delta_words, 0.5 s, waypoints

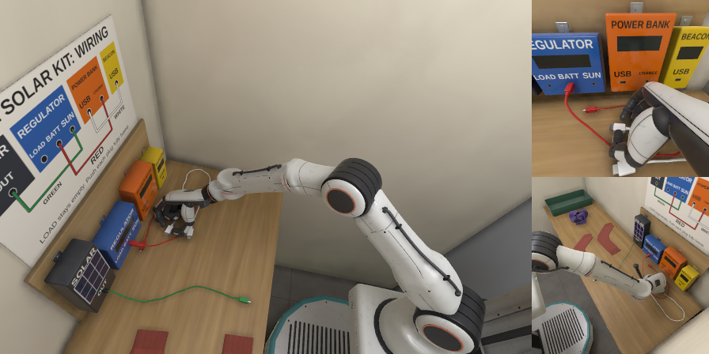R -194 890 476, -29 83 -48, -87 -2 49, 11, tips 24 44 155, 25 90 157, 9 62 105, -14 57 94, -30 56 85. Camera 892, 12 75 65, 99 -16 0

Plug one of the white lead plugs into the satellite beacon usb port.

R right 2 down 1 ccw 8 close 4t500503500i500496500m500500500r500500500l500500500
